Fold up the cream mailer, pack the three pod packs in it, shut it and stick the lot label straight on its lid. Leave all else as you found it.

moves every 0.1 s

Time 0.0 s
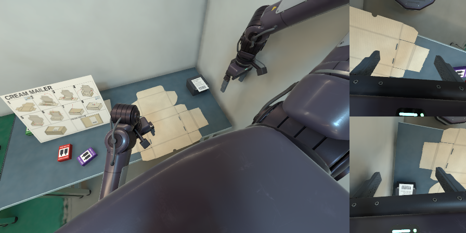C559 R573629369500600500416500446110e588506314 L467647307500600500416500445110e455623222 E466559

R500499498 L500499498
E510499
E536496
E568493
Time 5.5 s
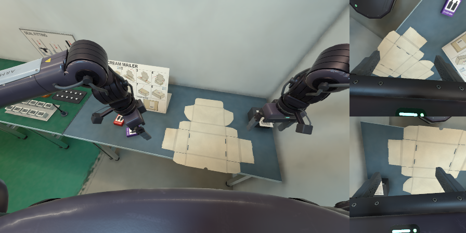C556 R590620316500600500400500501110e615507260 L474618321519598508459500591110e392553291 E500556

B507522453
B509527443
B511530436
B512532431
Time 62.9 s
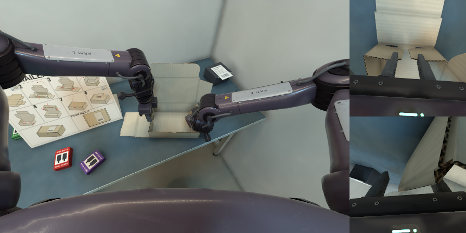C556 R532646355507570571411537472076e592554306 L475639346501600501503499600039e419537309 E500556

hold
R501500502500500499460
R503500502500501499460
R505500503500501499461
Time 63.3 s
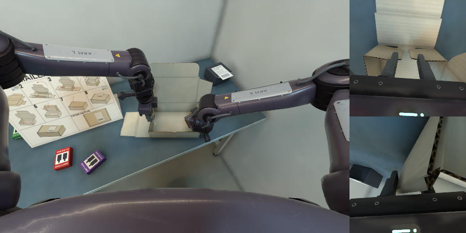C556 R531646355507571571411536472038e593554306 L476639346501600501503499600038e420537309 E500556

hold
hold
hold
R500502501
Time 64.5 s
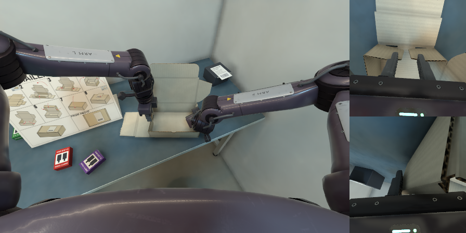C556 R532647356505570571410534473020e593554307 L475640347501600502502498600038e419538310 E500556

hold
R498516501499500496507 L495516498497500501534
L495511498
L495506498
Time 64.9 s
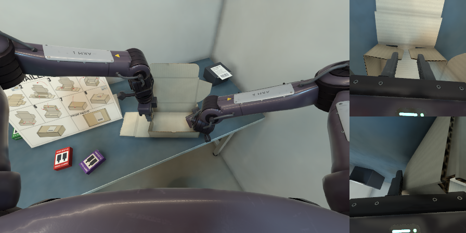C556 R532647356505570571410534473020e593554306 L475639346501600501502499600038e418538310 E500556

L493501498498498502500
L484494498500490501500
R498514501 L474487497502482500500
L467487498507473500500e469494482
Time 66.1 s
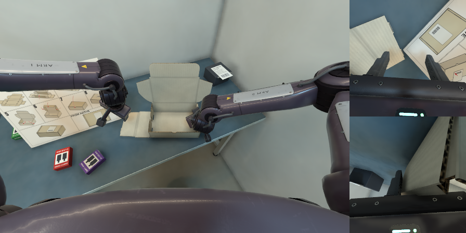C556 R533648355506572569410535472021e594555306 L435636346467590527415459532072e402538299 E500556

L468516502512472507500
L480520501507483504500
L493520500502494501500
L499513500
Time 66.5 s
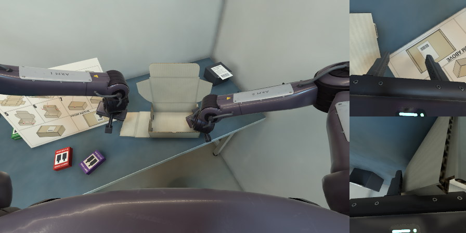C556 R533648355506572569410535472021e594555306 L426644346454585526413451503072e405543302 E500556

L500505500500500500500
hold
L500501501
L500501501500500500500
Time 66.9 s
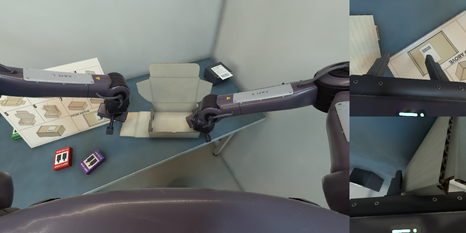C556 R533648355506572569410535472021e594555306 L427645346454585526413451502072e405544303 E500556

hold
hold
hold
L500502501
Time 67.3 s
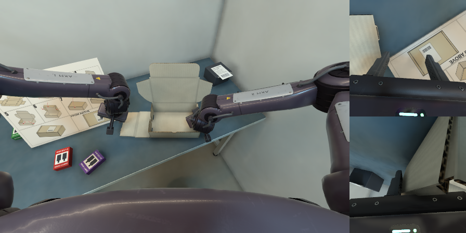C556 R533648355507572569410535472022e594555306 L427645346454584526413451502072e405544303 E500556

L500507501
L501512501501500500500
L500512501
L501510501
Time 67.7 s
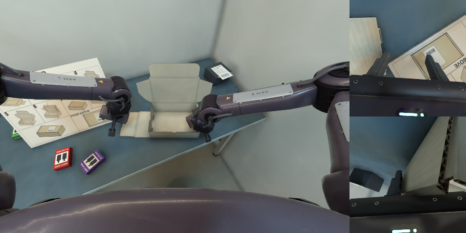C556 R533648355507572569410535472022e594555306 L427649346453584527413451502072e406546304 E500556

L504506501
L506501500500500499500
L505493500499500493500e491492494
L505485500499500487500
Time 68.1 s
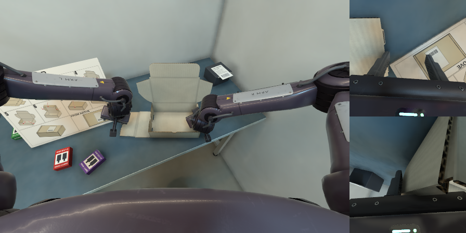C556 R533648355507572569410535472022e594555305 L428648346456586526411454502071e405546303 E500556

L507483500500500483500
L510485500500501482500
L514487500500501481500
L518490500500501480500
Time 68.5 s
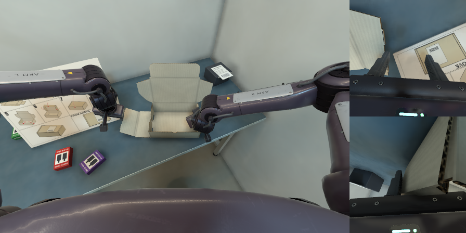C556 R533648355507572569410535472022e594555306 L431641346479594527403478501071e392542291 E500556

L520494500499501481500
L521497500499501481500
L521503500501500481500
L520509500502500481500e487509481
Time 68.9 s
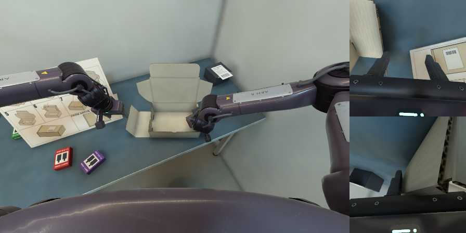C556 R533648355507572569410535472022e594555306 L439640346506596527400505502072e384545282 E500556

Re488504505 L520509501503500482500
L520507501503500482500
L524499503502500483500
L527490505501500485500
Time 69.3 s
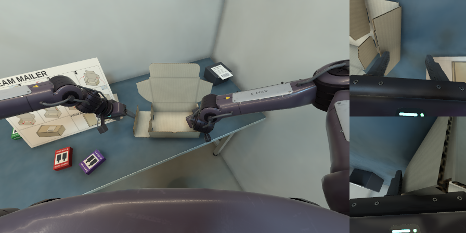C556 R533648355507572569410535473022e593554306 L448641347531590530405532502072e381549276 E500556

L531488507500500487500
L532490508500500489500
L533494509500500491500
L532497509500500493500e510501516
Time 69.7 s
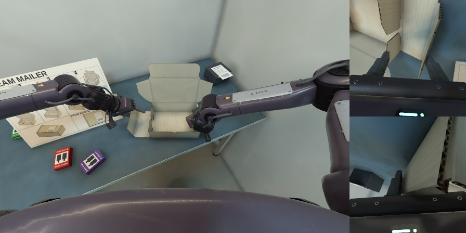C556 R533648355507572569410535473022e593554306 L462637349546584530412548502072e382550279 E500556

L532499510500500493500e511501518
L532501512500500494500e514502519
L531504512500500496500
L528506511
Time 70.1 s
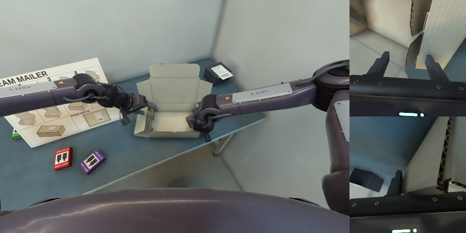C556 R533648355507572569410535473022e593554306 L476637354552580530416554502072e388551288 E500556

L518511507503500503500
L507516504505501509500
L500515502507502513500
L497511503509502515500
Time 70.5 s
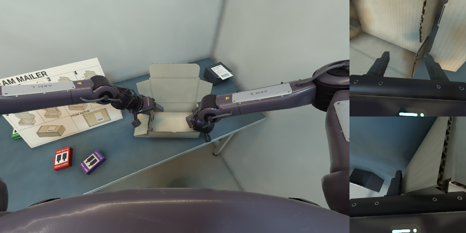C556 R533649355507572569410535473022e593554306 L481642355543583535410544507072e394553294 E500556

L495508503510502515500
L493506503510503514500e510495508
L492506502510504514500e509494509
L493505503511504514500
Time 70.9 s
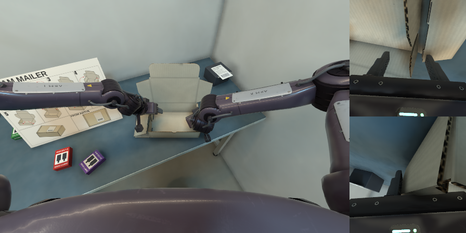C556 R533649355507572569410535473022e593554306 L478645356526584547404521516072e399551298 E500556

L493504503510504515500
L493503503509504515500
L494502503509505514500
L494502502509505514500
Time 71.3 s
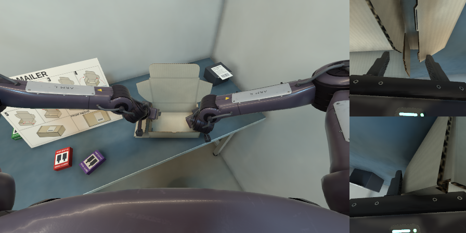C556 R533649355507572569410535473022e593554306 L475646357511581558403496525072e403550302 E500556

L497501502508505515500e518498512
L500501500508506515500
L502500499508506515500
L503500498507505514500e523504513
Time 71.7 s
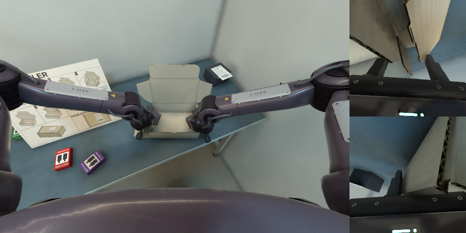C556 R533650355507572569410535473022e593555306 L475647357499573568410470531072e411551307 E500556

L503500499504503508500
hold
L499500501500500500500
hold
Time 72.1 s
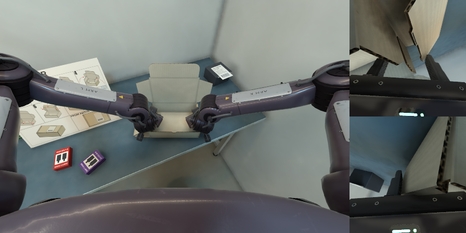C556 R533649355507572569410535473022e593554306 L475646357495570571413462532072e415551309 E500556

R498514501
L500501501
L500501501498499498488
L499499502496497493500
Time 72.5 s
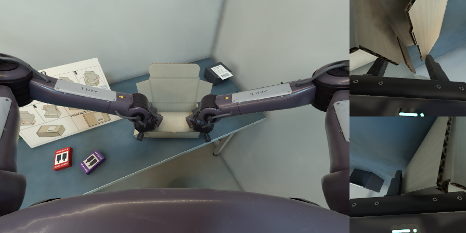C556 R533649355507572569410535473022e593554306 L475646357496571570412463531072e415551308 E500556

L499496502493495486500
L499493503490494480500e471492484
L499491504488493477500e470492481
L499490504488492476500
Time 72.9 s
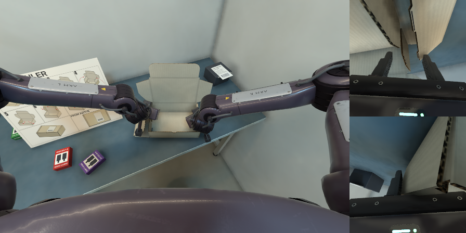C556 R533648355507572569410535473022e593554306 L475643358510580560404493526061e404548302 E500556

L498491504487492476500
L496494501484494477500
L495494499483495478500
L494494498483495478500
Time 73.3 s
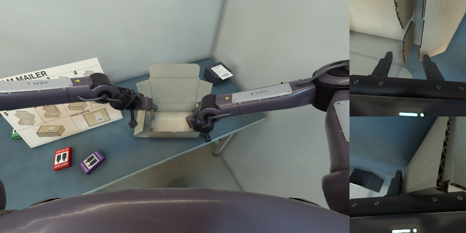C556 R533648355507572569410535473022e593554306 L474639358533584543406531512060e393549293 E500556

L488495495485496481500e484501481
L476497490490498490500
L466500486494499500500
L458505481496500508500
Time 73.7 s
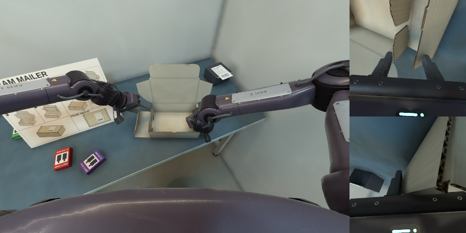C556 R533649355507572569410535473022e593555306 L464637354545584530412547501060e385550283 E500556

L457507482497501516500
L460507486498501522500
L466506491498501526500e510486514
L471503495498500528500
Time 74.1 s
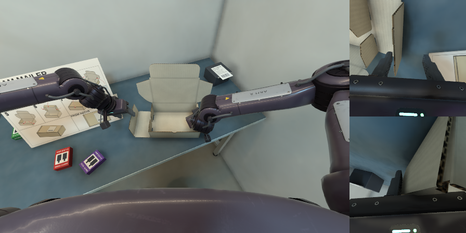C556 R533649355507572569410535473022e593554306 L446640347518594527402519501060e384546282 E500556

L474500498499500530500
L475499499500500530500
L475499499500500529500
L474500498499500529500e539493535
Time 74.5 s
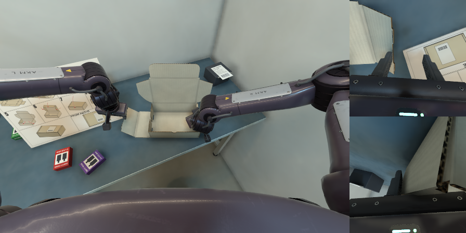C556 R533649355507572569410535473022e593555306 L435640346476593527403475501060e395541294 E500556

L479505499500500525500
L488512501500500516500
L495514501500500507500
L498508500
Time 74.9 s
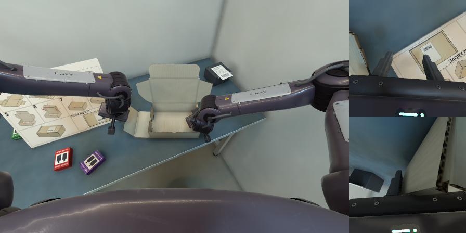C556 R533649355507572569410535473022e593555306 L428644345454585526412452501060e407543303 E500556

hold
hold
L502495501499500493484
L503488501498500484500
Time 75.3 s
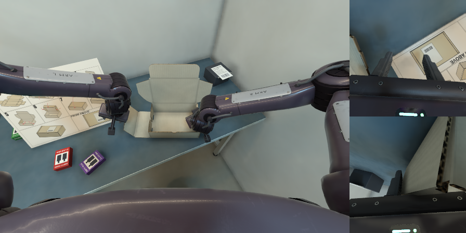C556 R533649355507572569410535473022e592555306 L429644345457586526411455501060e404542302 E500556

L505482500498499475500
L509480500498499469500
L513483501497500466500e460504451
L518489502497501465500e471508458
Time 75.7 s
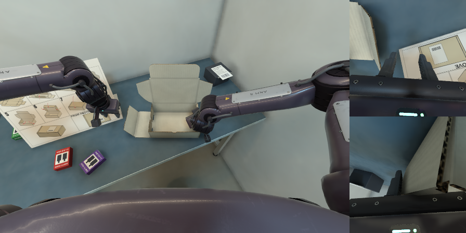C556 R533649355507572569410535473022e593555306 L433636345498598522400497501044e385542283 E500556

L523495502497501465500e478513466
L525501501497501466500e486515476
L524510501498500473500
L523519501499500482500
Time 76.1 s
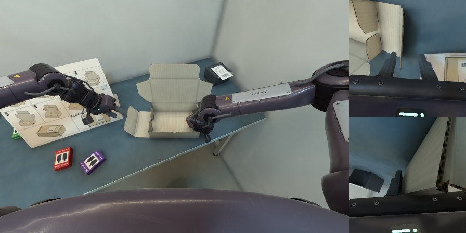C556 R533649355507572569410535473022e593555306 L443636345543588518410544501044e379547272 E500556

L521524501499501491500
L518526500
L514522500
L509516500
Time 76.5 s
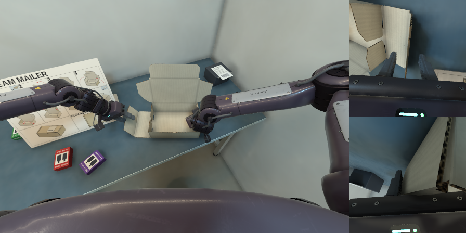C556 R533649355507572569410535473022e593555306 L451646345550585516414551502044e381552277 E500556

L504508500
L501503501
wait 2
L500500500500500500460
L500500500500500500460
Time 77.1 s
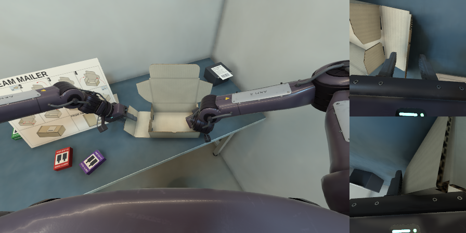C556 R533649355507572569410535473022e593555306 L452648345550585517414551502044e382552278 E500556

L500500501500500500460
hold
L500501500500500500464
L500501500
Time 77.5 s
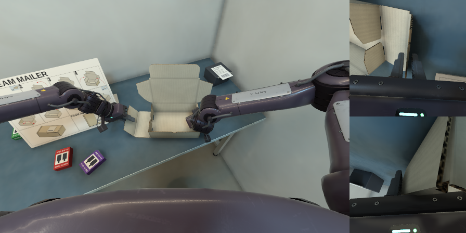C556 R533649355507572569410535473022e593555306 L452648345550585517414551502008e382552278 E500556

hold
hold
hold
hold
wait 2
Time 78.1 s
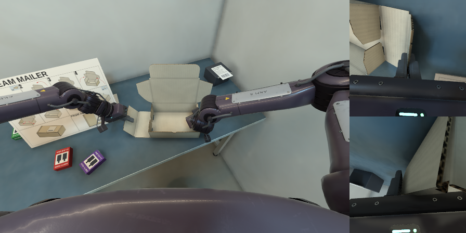C556 R533649355507572569410535473022e593555306 L452648345550585517414550502003e382552278 E500556

L501500501500500500500
L503496501500500504500
L505492501500500509500
L509487501500500514500
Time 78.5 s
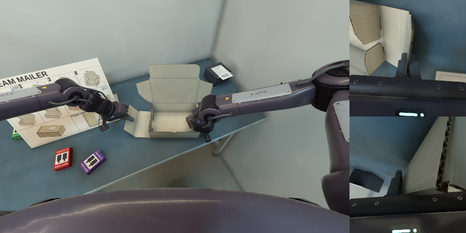C556 R533649355507572569410535473022e593555306 L452646345543589517410543501002e383551280 E500556

L512484501500500517500e516483523
L514482501500500518500e523480529
L516482501500501518500
L519483501500501517500
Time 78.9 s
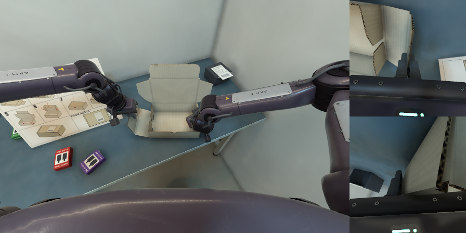C556 R533649355507572569410535473022e593554306 L457639345515597518401515501002e393542292 E500556

L520484501500500516500
L522486501500500514500
L524488501500500512500
L526491501500501509500
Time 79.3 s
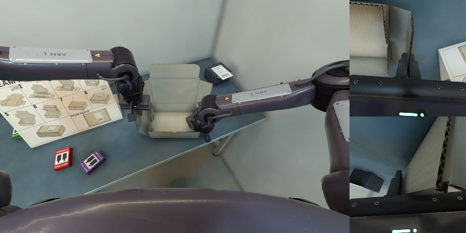C556 R533649355507572569410535473022e593555306 L465632345490598518401490501003e411536305 E500556

L525494501500501508500e540492517
L521497501500500506500e535491512
L515499501500500503500e525493507
L508501501500500501500
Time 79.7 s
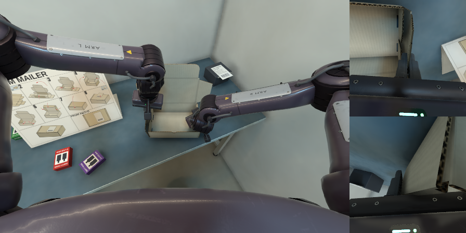C556 R532649355507572569410535473022e592555306 L474629345479596518402479501002e426532310 E500556

hold
hold
hold
L501502501500500499540
L501502501500500499540
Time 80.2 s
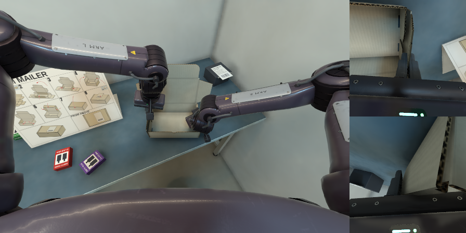C556 R533649355507572569410535473022e593555306 L475629345479596518402478501002e427532310 E500556

L500502501500500499540
L500502501500500499540
L500501501500500499540
L500500501500500499534
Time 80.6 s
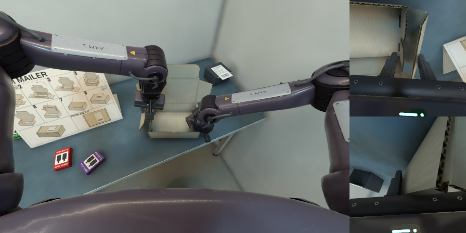C556 R533649355507572569410535473022e593555306 L475629345480596518402479501043e427532310 E500556

hold
L499500501500500500500
hold
hold
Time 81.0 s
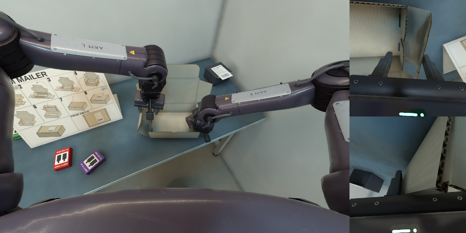C556 R533649355507572569410535473022e593555306 L475629345480596518402479501060e427532310 E500556

L496499500500500498500
L490496500501500495500
L481491501501500491500
L473486501501500485500
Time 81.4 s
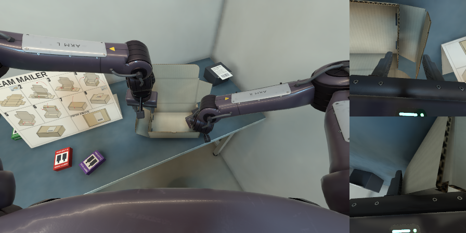C556 R532649355507572569410534473022e592555306 L469626345490598519401490501060e417532306 E500556

L468484502502500480500e433500457
L466484502503500476500e431506444
L467490503504500473500e436521437
L465501503503499472500e447532436
